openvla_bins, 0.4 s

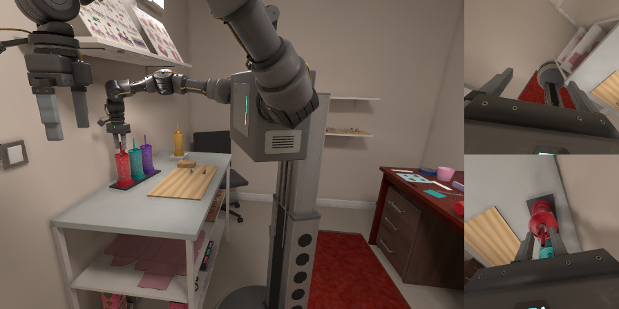R -571 -40 1191, -1 96 28, -94 -11 31, 32. L -302 -52 434, -2 96 28, -22 -28 93, 110. Base. Camera 1380, 2 -96 -28

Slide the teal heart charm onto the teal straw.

150 92 130 128 118 126 83 128 128 128 128 128 128 255 128 128 128
